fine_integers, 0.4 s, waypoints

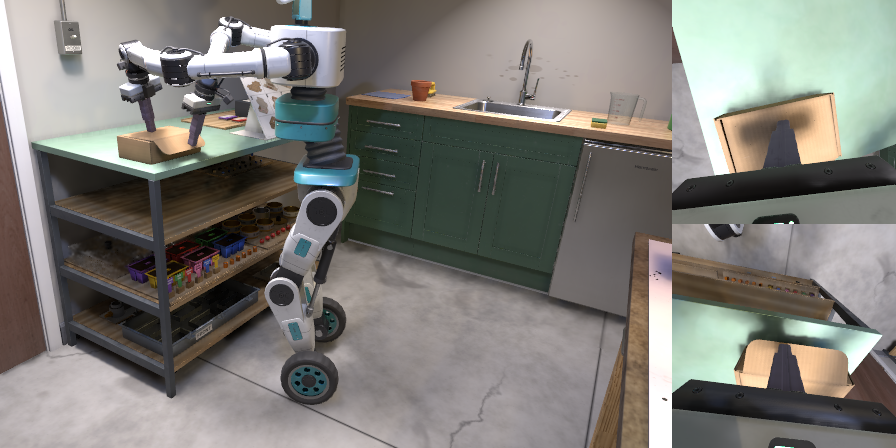R 413 64 908, 32 -13 -94, 39 92 0, 0. L 564 40 939, -3 -29 -96, -42 -87 27, 0. Base. Camera -194 1707 1307, 6 -93 -37, -99 -9 5
41337,6394,90845,5590,27358,-932,0,56354,3996,93942,27812,-6129,536,0,0,0,0

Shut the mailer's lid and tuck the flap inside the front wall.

40673,6741,90297,5641,27636,-938,0,56327,4130,93730,27842,-6118,436,0,12,-1,0
